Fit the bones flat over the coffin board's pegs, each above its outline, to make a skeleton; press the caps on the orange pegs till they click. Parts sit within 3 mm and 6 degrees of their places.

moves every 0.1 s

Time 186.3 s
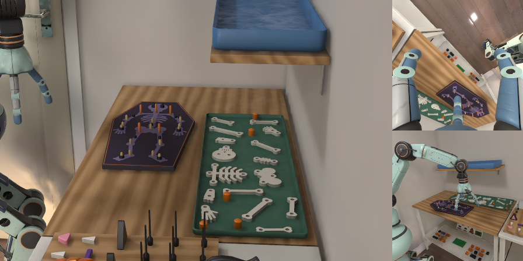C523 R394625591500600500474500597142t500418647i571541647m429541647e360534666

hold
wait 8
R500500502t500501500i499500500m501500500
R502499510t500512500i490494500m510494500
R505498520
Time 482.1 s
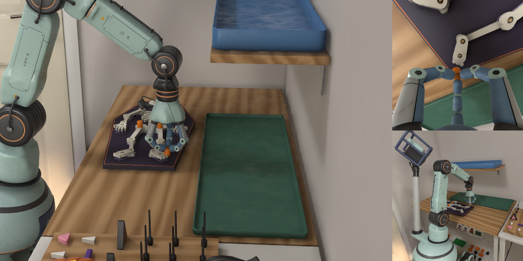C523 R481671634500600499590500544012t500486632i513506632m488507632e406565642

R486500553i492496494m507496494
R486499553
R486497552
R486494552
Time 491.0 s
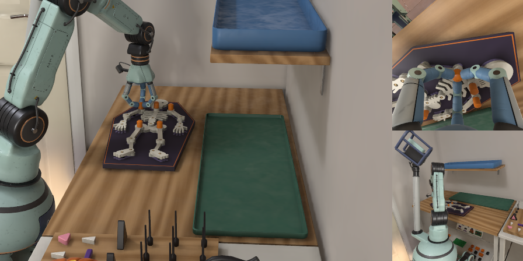C523 R455674725500600500589500546013t500485632i513507632m488507632e414569661

R500494500t500501499i496498497m504498497
Ri497499498m503498498
Rt500501499i498499498m502499498
Rt500502499i498499499m501500500
hold
Rm500500501
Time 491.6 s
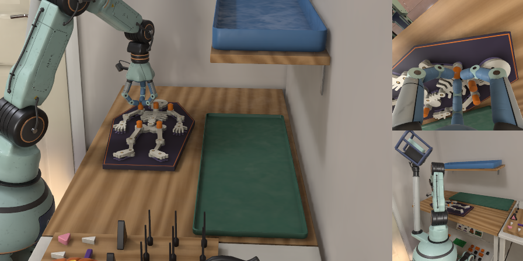C523 R455672725500600500589500546013t500484632i512507632m489506632e414569661

Ri499499500
R500501500t500501500m501500500
R500502500
hold
Rm499500500
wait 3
Rt500499500i500499500m501500500
Rt500498500i502501500m499501500
Rt500495500i504502500m497502500
Rt500493500i506504500m494504500
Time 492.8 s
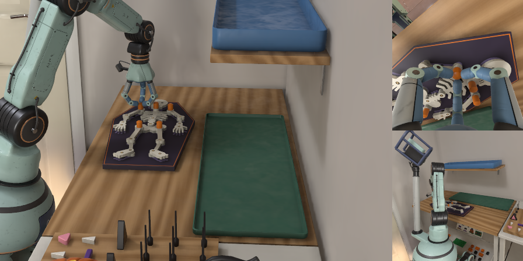C523 R455673725500600500589500546018t500481632i515508632m487507632e414569661

Rt500496500
Rm496503500
Ri501501501
R500497500
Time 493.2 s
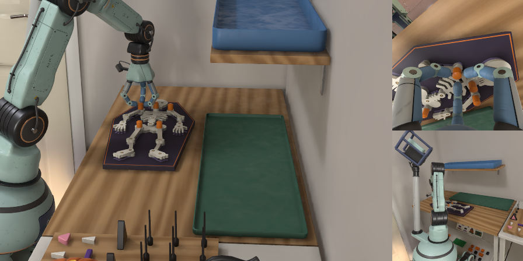C523 R455673725500600500589500546027t500478632i518511632m482511632e414569661

R500491500
R500484499
R500479499
R498471498t500489501i511506501m489506502
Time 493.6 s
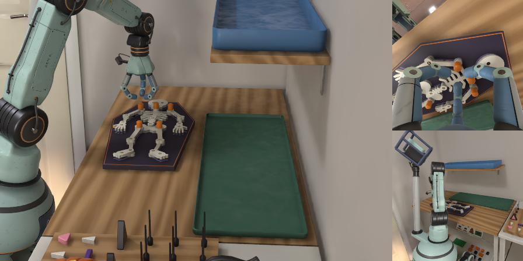C523 R455665725500600500589500546028t500478632i519511633m481511632e412568659

R495462495t500486506i515508507m486508508
R491458491t500486507m487507507
R488460487t500493505
R487468487t500496503
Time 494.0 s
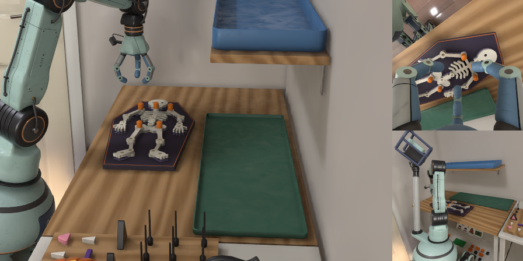C523 R451647720500600500589500546059t500463639i533519640m468519639e406565650

R489478489t500497502
R493488493t500499500
R497496497
Rt500501499
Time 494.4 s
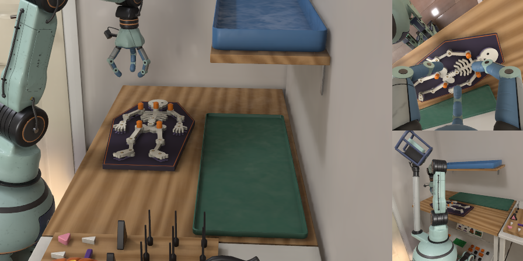C523 R448643718500600500589500546060t500461640i533519640m467519639e403564646

hold
hold
hold
hold
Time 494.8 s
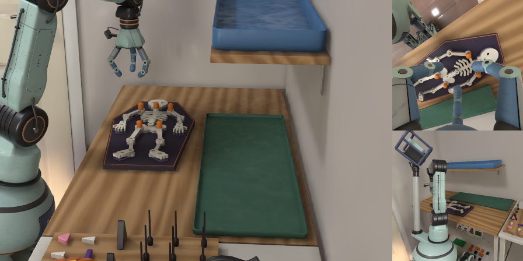C523 R448643718500600500589500546060t500462640i533519640m467519639e403564646

hold
hold
hold
hold
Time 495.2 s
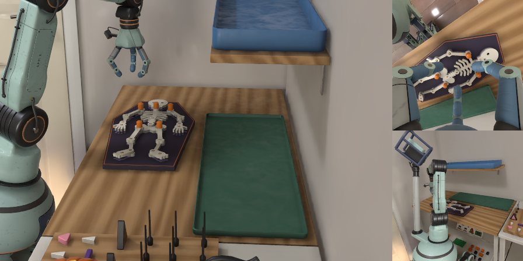C523 R448643718500600500589500546060t500462640i533519640m467519639e403564646

done
